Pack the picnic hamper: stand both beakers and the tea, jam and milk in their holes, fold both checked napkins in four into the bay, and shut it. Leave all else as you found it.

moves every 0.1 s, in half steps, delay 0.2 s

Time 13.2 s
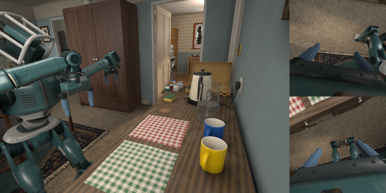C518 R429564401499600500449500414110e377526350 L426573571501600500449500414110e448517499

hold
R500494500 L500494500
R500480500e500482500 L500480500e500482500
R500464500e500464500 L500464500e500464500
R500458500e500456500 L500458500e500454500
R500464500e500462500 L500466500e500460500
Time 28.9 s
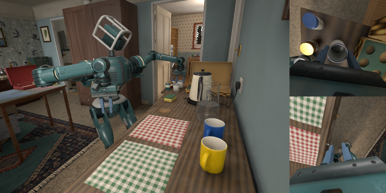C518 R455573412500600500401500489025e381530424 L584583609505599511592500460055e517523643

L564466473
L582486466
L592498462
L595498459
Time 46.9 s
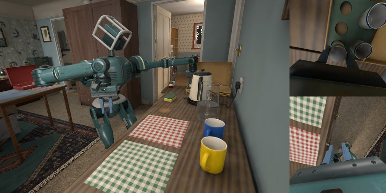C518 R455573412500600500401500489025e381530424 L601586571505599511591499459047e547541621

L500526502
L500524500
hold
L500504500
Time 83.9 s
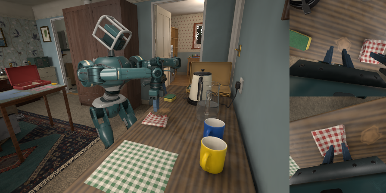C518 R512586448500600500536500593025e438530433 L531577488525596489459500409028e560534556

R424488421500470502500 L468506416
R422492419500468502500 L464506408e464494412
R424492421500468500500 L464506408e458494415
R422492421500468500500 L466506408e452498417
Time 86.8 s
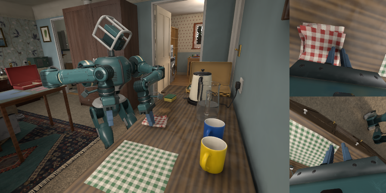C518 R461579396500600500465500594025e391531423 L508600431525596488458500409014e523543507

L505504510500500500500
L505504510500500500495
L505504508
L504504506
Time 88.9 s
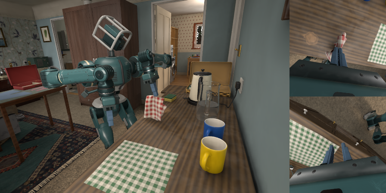C518 R461579395500600500465500594025e391531423 L515560448525596488459499409001e537520520

hold
hold
hold
L500500500
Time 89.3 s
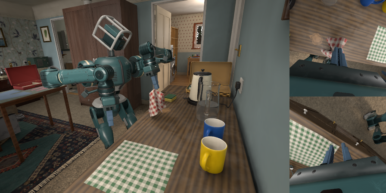C518 R461579395500600500465500594025e391531423 L516555450525596488459499409001e537518521

hold
hold
hold
hold
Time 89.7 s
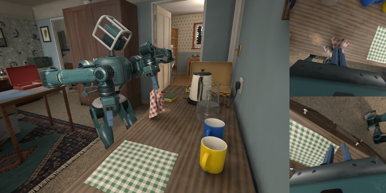C518 R461579395500600500465500594025e391531423 L516555450525596488459500409001e537518521

hold
hold
hold
hold
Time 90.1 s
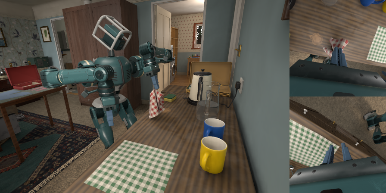C518 R461579395500600500465500594025e391531423 L516555450525596488459500409001e537518521

hold
hold
hold
hold
hold
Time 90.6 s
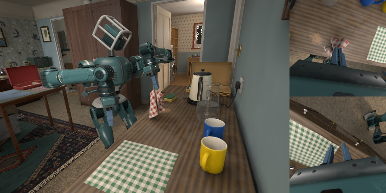C518 R461579395500600500465500594025e391531423 L516555450525596488459500409001e537518521

hold
hold
L500514498
L500528498
L500536498
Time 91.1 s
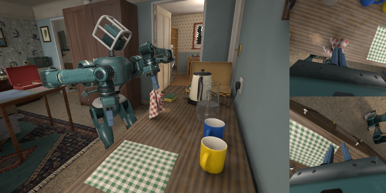C518 R461579395500600500465500594025e391531423 L516556450525596488459499409001e537518521

L500536496
L498536496
L498532498
L498520498
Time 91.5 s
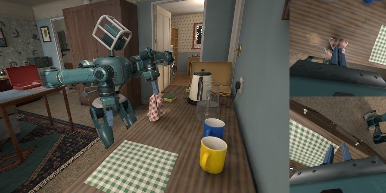C518 R461579395500600500465500594025e391531423 L516564449525596488459500409001e538522521

hold
hold
L500500500
hold
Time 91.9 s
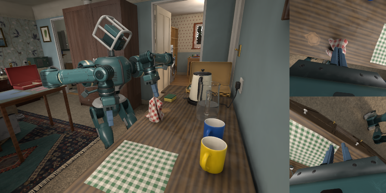C518 R461579395500600500465500594025e391531423 L515566449525596488459500409001e538524520

hold
hold
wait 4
L493508486
L488516471
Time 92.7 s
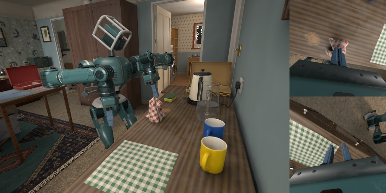C518 R461579395500600500465500594025e391531423 L515566449525596488459500409001e538524520

L483520463
L483520463
L486522465
L486524467
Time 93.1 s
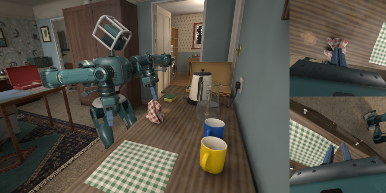C518 R461579395500600500465500594025e391531423 L513569443525596489459500409001e533526515

L486528471
L488530473
L488532473
L488532473
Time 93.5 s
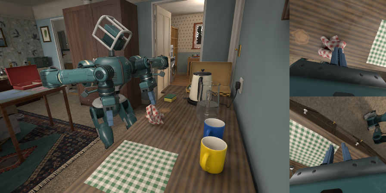C518 R461579395500600500465500594025e391531423 L510575436525596489459500409001e527529510

L488534473
L490532475
L493520484e483502491
Le494496496
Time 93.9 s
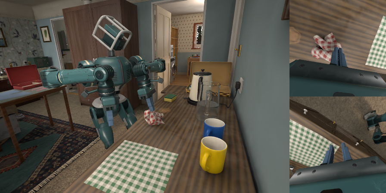C518 R461579395500600500465500594025e391531423 L508582431525596489459500409001e521533506

hold
hold
L500500500
L498508494
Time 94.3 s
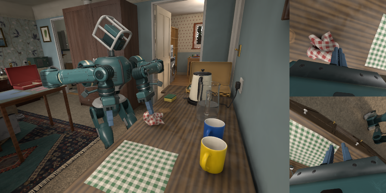C518 R461579395500600500465500594025e391531423 L507583429525596488459500409001e520533506

L493522486
L490534479
L488538477
L488538477
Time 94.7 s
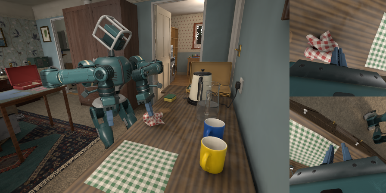C518 R461579395500600500465500594025e391531423 L506587427525596488459500409001e517535504

L490538477
L490538477
L490538479
L493530482500500500527
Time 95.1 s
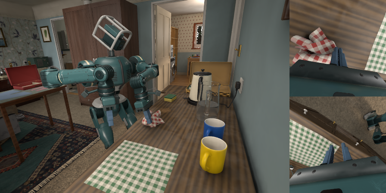C518 R461579395500600500465500594025e391531423 L504595422525596489459500409001e510540501

hold
hold
L500500500
hold
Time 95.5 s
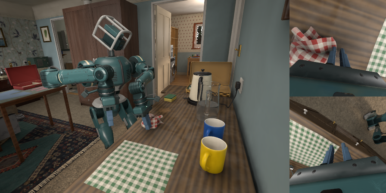C518 R461579395500600500465500594025e391531423 L503599420525596489459500409023e505543500

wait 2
L500498500
L500480500
L500448500
L509428509500500500503
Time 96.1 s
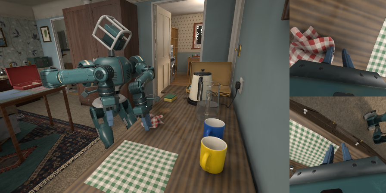C518 R461579395500600500465500594025e391531423 L503599420525596489459500409028e505542500

L520426525500500500503e549454519
L535436542e574458531
L546442555e587464544
L540458549e571476539
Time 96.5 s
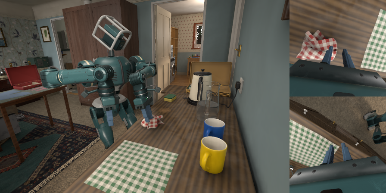C518 R461579395500600500465500594025e391531423 L505585423525596488459499409031e514533503

L520480527e534484522
L505496508e509494507
hold
L500500500500500500500
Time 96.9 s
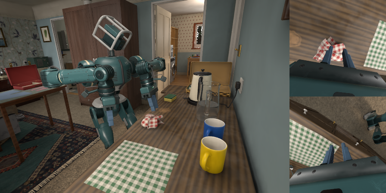C518 R461579396500600500465500594025e391531423 L512578431525596488459499409031e523530508

hold
L506500522
L516500563
L527498598
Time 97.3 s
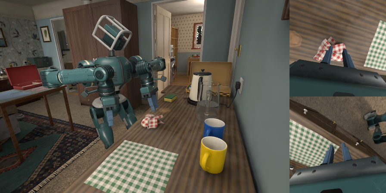C518 R461579395500600500465500594025e391531423 L512578432525596488459500409031e525530509

L530498610
R517500517500508500505 L530498608e578492583
R549500543502522500500 L528500608
R575498565502530500500 L530498610
